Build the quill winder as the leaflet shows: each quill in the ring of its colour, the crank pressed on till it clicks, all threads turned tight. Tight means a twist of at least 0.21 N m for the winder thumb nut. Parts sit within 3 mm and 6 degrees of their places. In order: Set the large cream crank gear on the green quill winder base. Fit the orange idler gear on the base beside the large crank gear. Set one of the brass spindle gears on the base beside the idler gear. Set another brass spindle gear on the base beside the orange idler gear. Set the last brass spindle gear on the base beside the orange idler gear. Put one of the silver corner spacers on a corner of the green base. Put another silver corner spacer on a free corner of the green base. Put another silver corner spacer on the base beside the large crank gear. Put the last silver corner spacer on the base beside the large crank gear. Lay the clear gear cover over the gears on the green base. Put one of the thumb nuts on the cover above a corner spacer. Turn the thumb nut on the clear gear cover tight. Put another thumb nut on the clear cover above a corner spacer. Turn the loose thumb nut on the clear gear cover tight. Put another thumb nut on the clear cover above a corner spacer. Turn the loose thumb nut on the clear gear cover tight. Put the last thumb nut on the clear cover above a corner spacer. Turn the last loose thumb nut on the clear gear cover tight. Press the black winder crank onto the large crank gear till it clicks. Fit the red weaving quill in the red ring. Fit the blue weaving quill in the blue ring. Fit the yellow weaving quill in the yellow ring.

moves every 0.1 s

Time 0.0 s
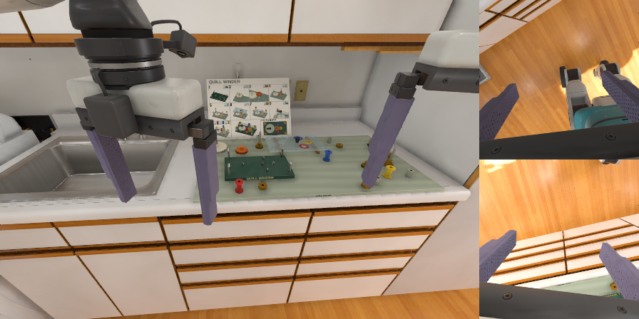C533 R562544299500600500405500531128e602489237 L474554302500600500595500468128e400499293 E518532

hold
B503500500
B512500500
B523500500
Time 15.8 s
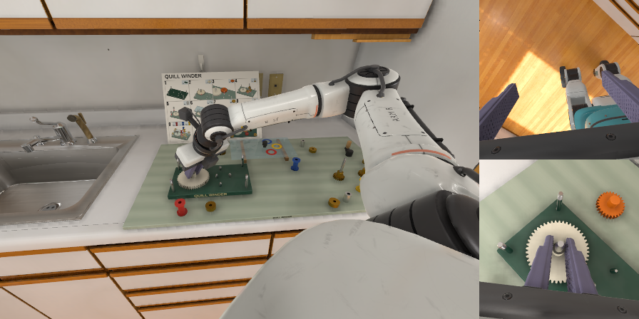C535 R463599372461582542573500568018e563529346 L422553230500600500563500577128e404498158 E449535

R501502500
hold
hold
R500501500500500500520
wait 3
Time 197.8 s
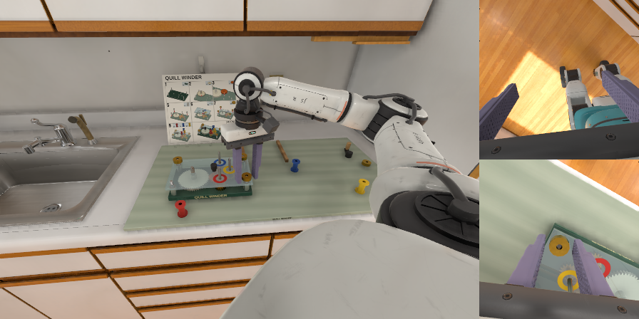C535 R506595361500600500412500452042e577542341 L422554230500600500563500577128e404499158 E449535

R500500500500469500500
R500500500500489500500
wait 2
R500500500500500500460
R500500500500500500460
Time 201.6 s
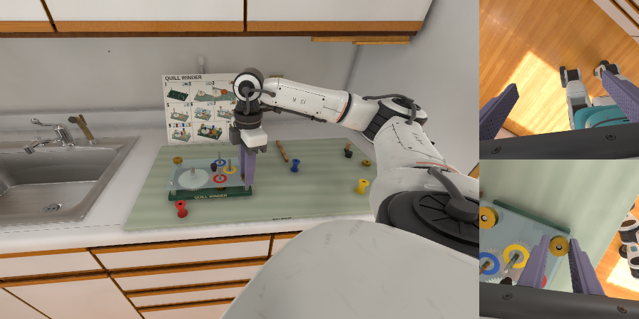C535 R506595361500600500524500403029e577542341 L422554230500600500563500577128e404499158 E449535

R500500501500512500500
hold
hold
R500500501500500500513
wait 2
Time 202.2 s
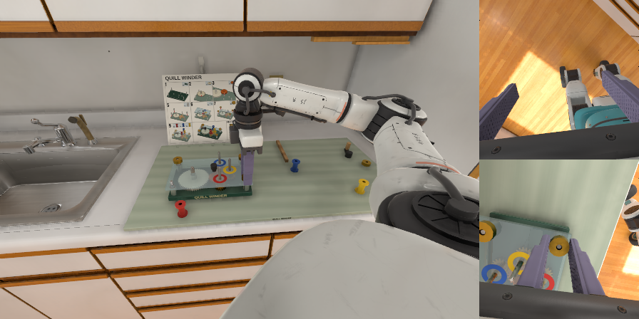C535 R506595361500600500514500401029e577542341 L422554231500600500563500577128e404499158 E449535

hold
hold
hold
R500500499500496500500
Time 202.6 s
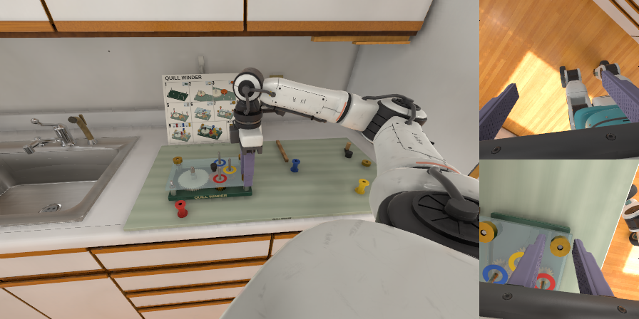C535 R506595361500600500515500401042e577542341 L422554230500600500563500577128e404499158 E449535

R500500499500477500500
R500500500500457500500
R500500500500448500500
R500500500500446500500
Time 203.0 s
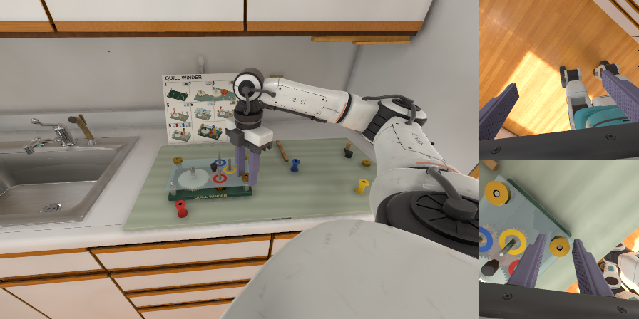C535 R506595361500600500571500429042e577542341 L422554230500600500563500577128e404499158 E449535

R500500500500446500500
R500500500500446500500
R500500500500446500500
R500500500500446500500
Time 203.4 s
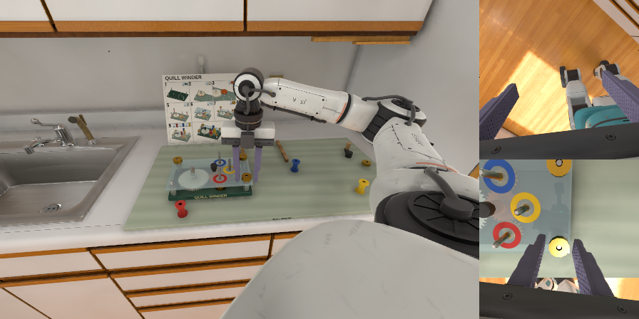C535 R506595361500600500600500493042e577543341 L422554230500600500563500577128e404499158 E449535

R500500500500446500500
R500500500500446500500e501497500
R500500500500446500500
R500500500500446500500
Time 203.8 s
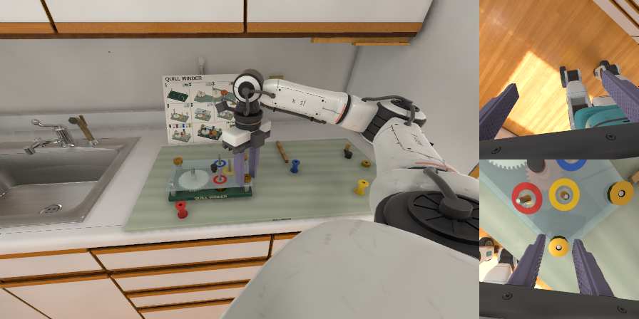C535 R506596361500600500565500576042e577543341 L422555230500600500563500577128e404499158 E449535

R500501500500445500500
R500500500500445500500
R500500500500446500500
R500500500500446500500
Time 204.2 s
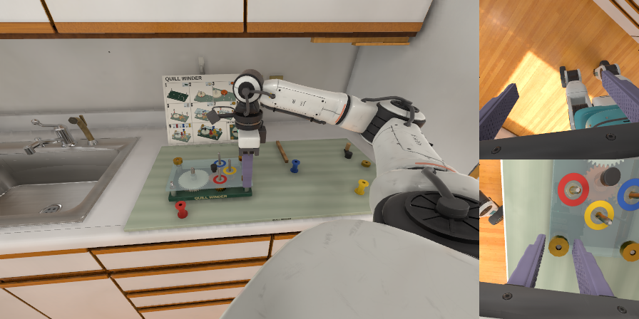C535 R506596361500600500488500599042e577543341 L422555230500600500563500577128e404499158 E449535

R500500500500446500500
R500500500500446500500
R500500500500446500500
R500500500500446500500
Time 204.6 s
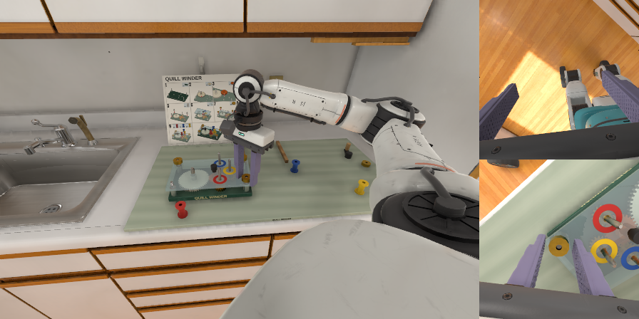C535 R506596361500600500419500559042e577544341 L422555230500600500563500577128e404499158 E449535

R500500500500446500500
R500500500500446500500
R500500500500446500500e500497500 Le501500500
R500500501500446500500
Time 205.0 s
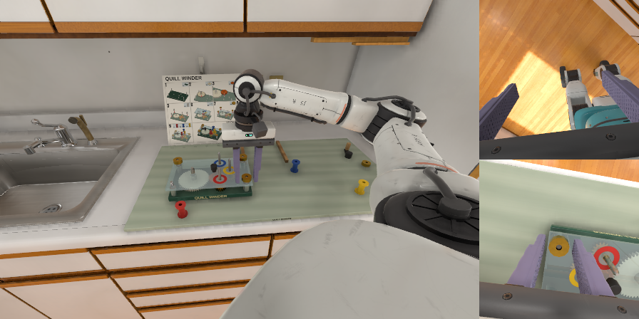C535 R506596361500600500402500481042e577543341 L422555230500600500563500577128e404499158 E449535

R500499501500446500500
R501500500500450499500
R500500500500469499500
R500500499500489500500
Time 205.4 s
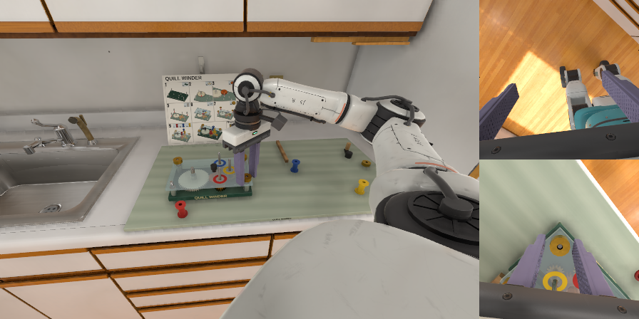C535 R506596361500600500429500430042e577543341 L422555230500600500563500577128e404499158 E449535

hold
R500500500
R500500500500500500460
R500500500500500500460
R500500500500500500460
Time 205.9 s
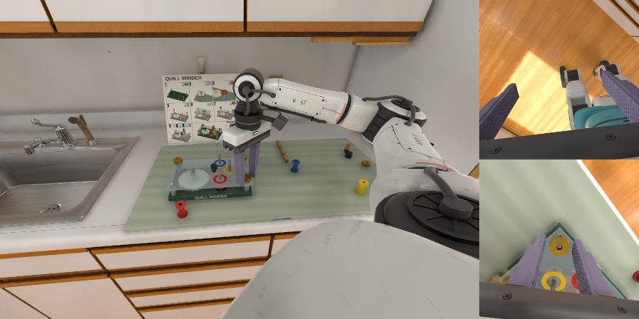C535 R506596361500600500429500429032e577543341 L422555230500600500563500577128e404499158 E449535

R500500500500500500468
R500500501500504500500
R500500501500522500500
R500500501500541500500
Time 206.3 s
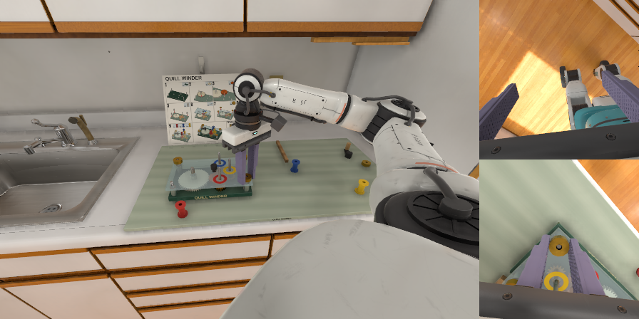C535 R506596361500600500420500440029e577543341 L422555231500600500563500577128e404499158 E449535

R500500501500549500500
R500500500500550500500
R500500500500551500500
R500500500500551500500
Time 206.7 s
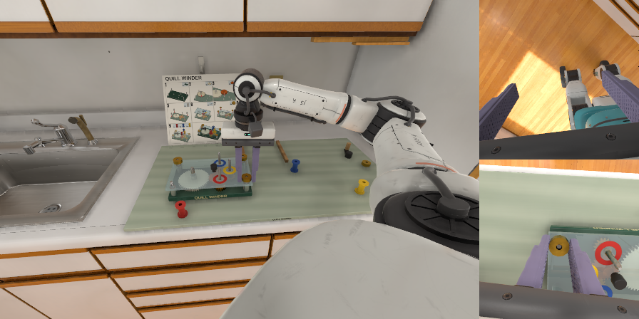C535 R506596361500600500401500511029e577543341 L422555230500600500563500577128e404499158 E449535

R500500500500551500500
R500500500500551500500
R500500501500551500500e500497500 Le501500500
R500500501500551500500
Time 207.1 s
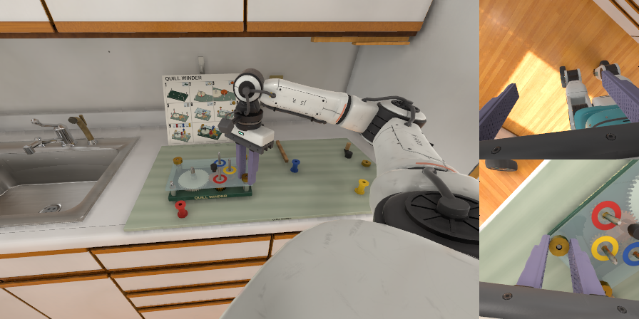C535 R506596361500600500437500578029e577543341 L422555230500600500563500577128e404498158 E449535

R500500501500551500500
R500500501500551500500
R500500501500551500500
R500500501500550500500
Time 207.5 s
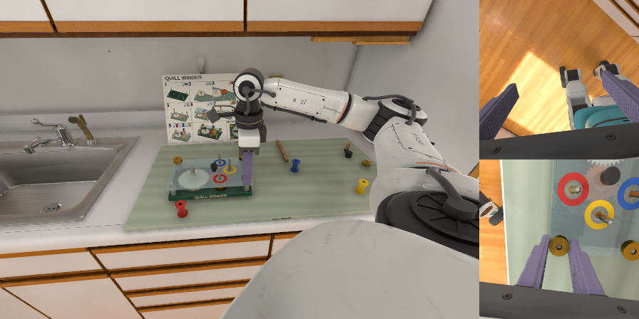C535 R506596361500600500509500600029e577542341 L422554231500600500563500577128e404498158 E449535

R500500501500550500500
R500500501500551500500
R500500501500551500500
R500500501500551500500
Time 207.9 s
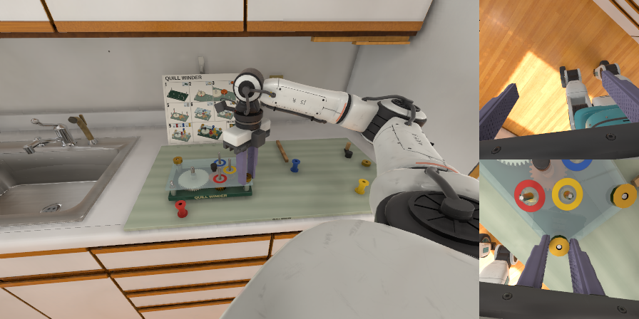C535 R506596361500600500576500565029e577543341 L422555231500600500563500577128e404498158 E449535

R500500501500551500500
R500500501500551500500
R500500501500551500500
R500500501500551500500e501497500
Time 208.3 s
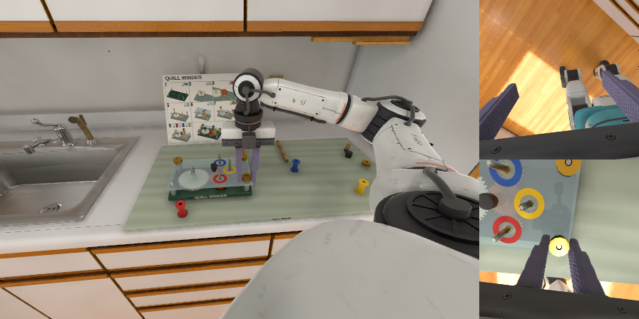C535 R506596361500600500600500494029e577543341 L422555231500600500563500577128e404498158 E449535

R500500501500551500500 Le498503501
R500500501500551500500
R500500500500551500500e501499500
R499500500500548500500
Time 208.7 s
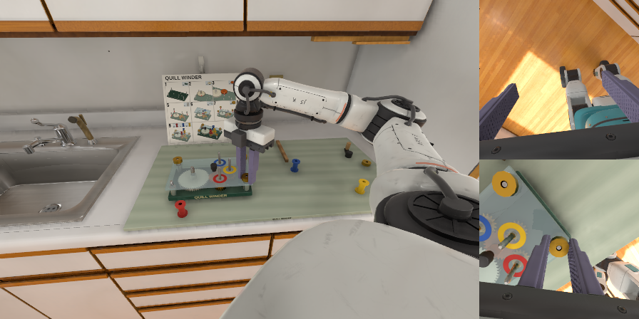C535 R506596361500600500574500433027e577542341 L422554230500600500563500577128e404499158 E449535

R499500500500531500500
hold
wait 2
R500500501500501500513
hold
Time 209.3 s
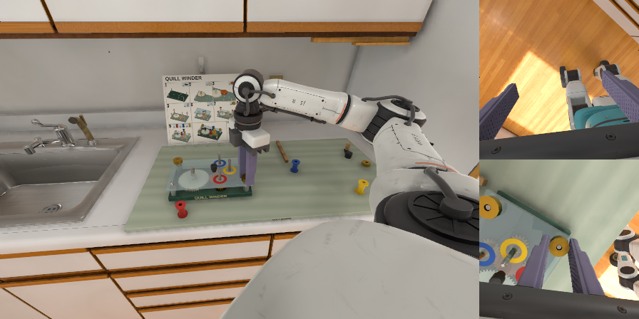C535 R506596361500600500546500411028e577543341 L422555230500600500563500577128e404499158 E449535

hold
hold
hold
hold
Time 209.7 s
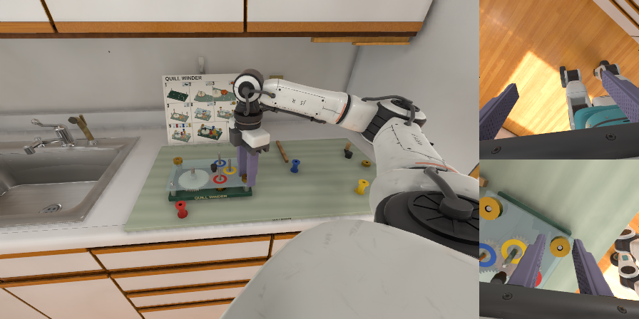C535 R506596361500600500545500411042e577543341 L422555230500600500563500577128e404499158 E449535

R500500499500488500500
R500500500500467500500
R500500500500453500500
R500501500500449500500
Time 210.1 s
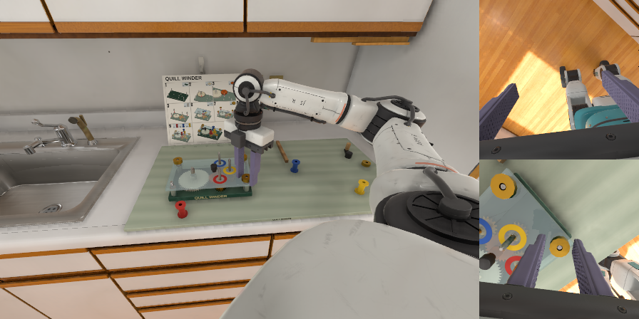C535 R506596361500600500572500430042e577543341 L422555230500600500563500577128e404499158 E449535

R500501500500449500500
R500500500500449500500
R500499500500448500500
R500500500500448500500
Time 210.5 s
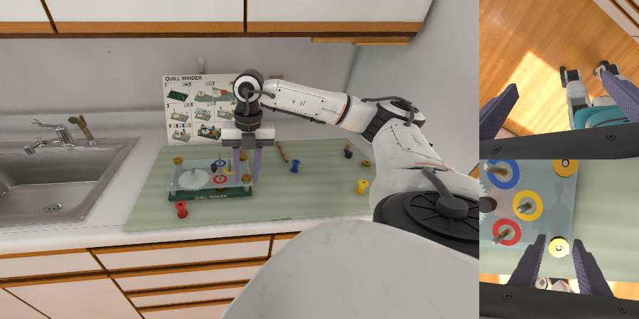C535 R506596361500600500599500511042e577543341 L422555230500600500563500577128e404499158 E449535

R500500500500460500500
R500500500500481501500
hold
R500500500
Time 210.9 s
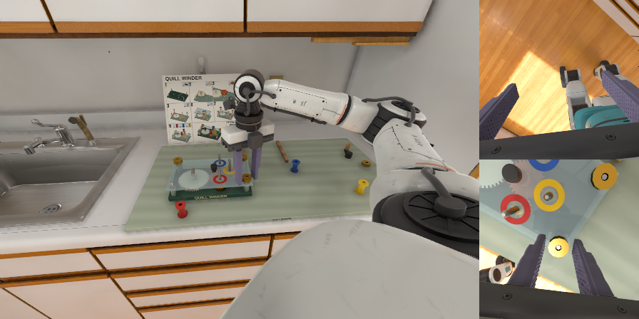C535 R506596361499600500589500546042e578543341 L422555230500600500563500577128e404499158 E449535

hold
R500500500500500500460
R500500500500500500460
R500500500500500500460
hold
R500500500500500500461
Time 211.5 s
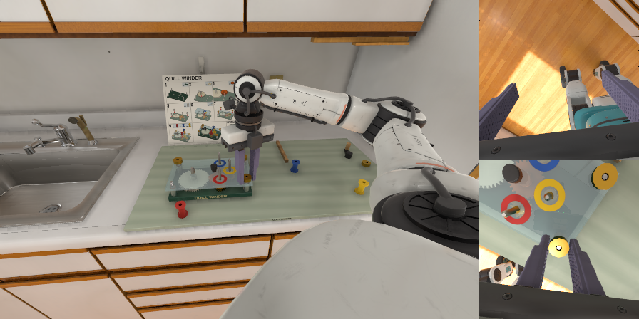C535 R506596361499600500589501546029e578543341 L422555230500600500563500577128e404499158 E449535

hold
R500500500500509499500
R500500500500525499500
R500500501500537500500
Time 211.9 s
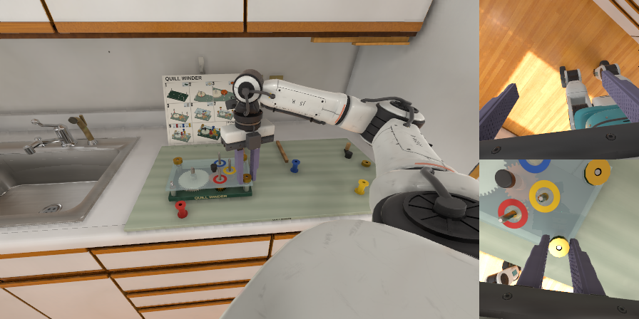C535 R506596361500600500595500530030e577544341 L422555230500600500563500577128e404499158 E449535

R500500500500540500500
R500500500500531500500
R500500500500515500500
hold
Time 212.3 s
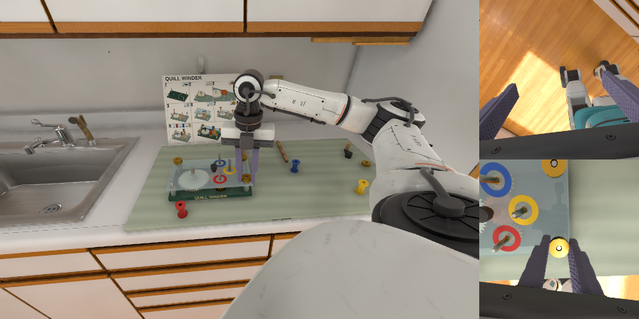C535 R506596361500600500599500488027e577544341 L422555230500600500563500577128e404499158 E449535

hold
R500500500500517500500
R500500500500534500500
R500500500500540500500
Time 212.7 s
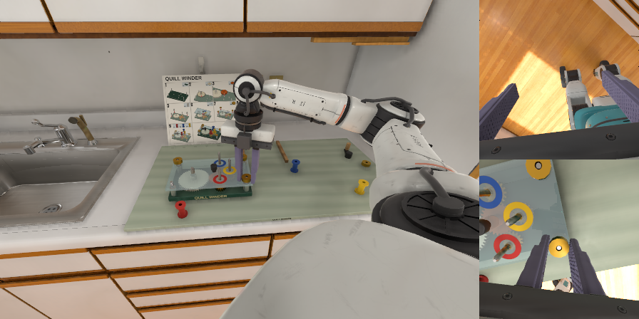C535 R506596361500600500593500464030e577544341 L422555230500600500563500577128e404499158 E449535

R500500500500538500500
R499500500500524500500
R499500500500509500500
hold
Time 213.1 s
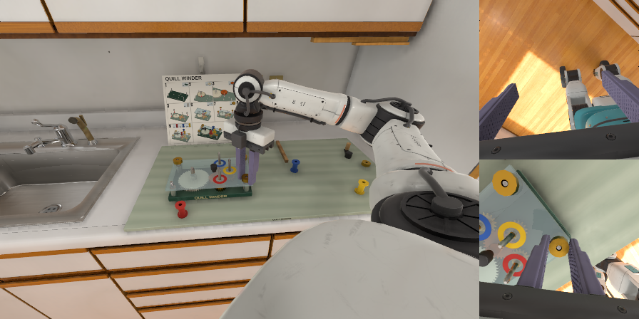C535 R506596361500600500575500434028e577544341 L422555230500600500563500577128e404499158 E449535

hold
R500500500500517500500
R500500500500533500500
R499500500500539500500
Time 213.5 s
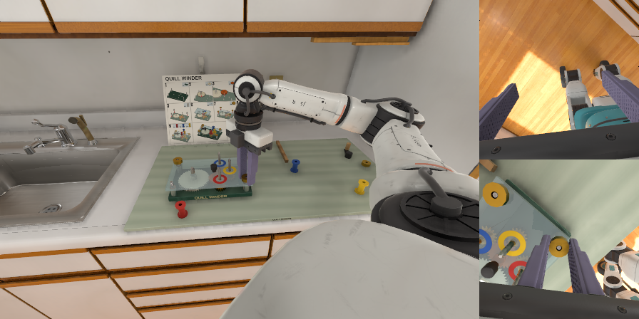C535 R506596361500600500557500418028e577544341 L422555230500600500563500577128e404499158 E449535

R500500501500538500500
R500500501500524500500
R500500501500509500500
hold
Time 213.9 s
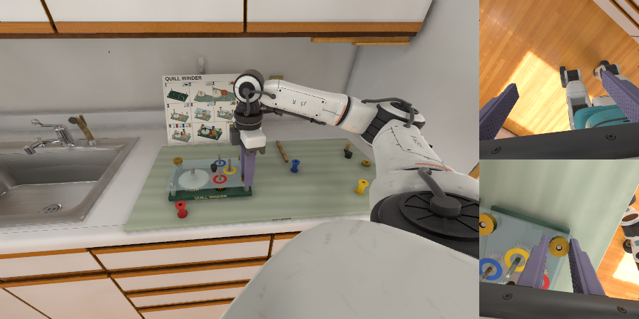C535 R506596361500600500524500403029e577544341 L422555231500600500563500577128e404499158 E449535

hold
R500500501500500500513
hold
hold
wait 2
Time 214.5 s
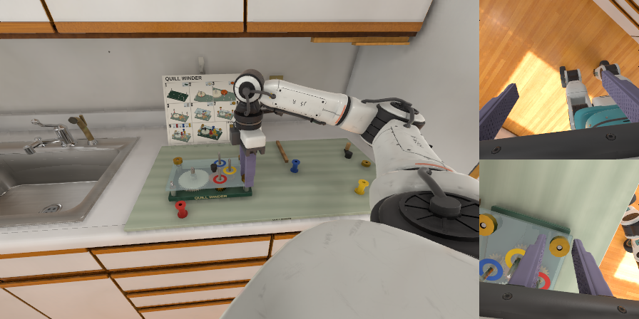C535 R506596361500600500524500403042e577544341 L422555230500600500563500577128e404499158 E449535

hold
R505497501500499499500
R514491504500496499500
R528489509500491500500
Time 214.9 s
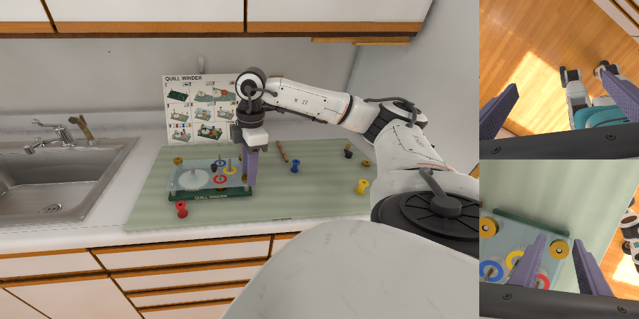C535 R509594362501600500527500404042e579543340 L422555230500600500563500577128e404499158 E449535

R542492513500487500500
R550496515501485499500
R552499516501484499500
R551500517500483499500e528490476
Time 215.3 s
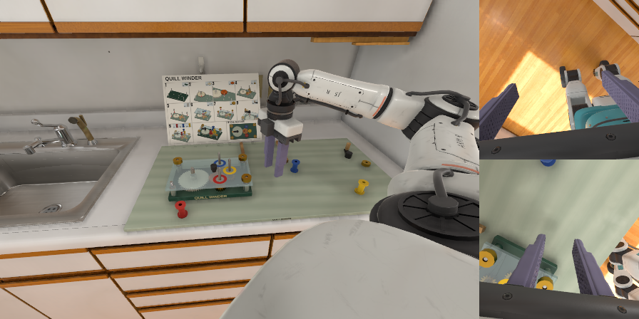C535 R529592368501600501547500412042e593537330 L422555230500600500563500577128e404499158 E449535

R551501517500483499500e524492476
R552502517501483499500e522492476
R552502516501483499500e519492477
R551502517500483499500e514494482
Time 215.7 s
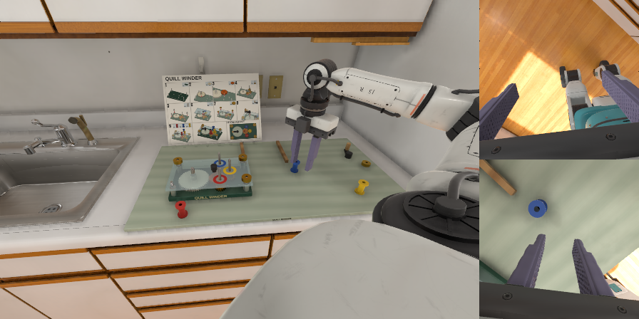C535 R552593375501600502568500426042e603534320 L422555231500600500563500577128e404499158 E449535

R551503517500483499500e512496483
R551503517501483500500
R551503517501483500500
R551503517500482500500
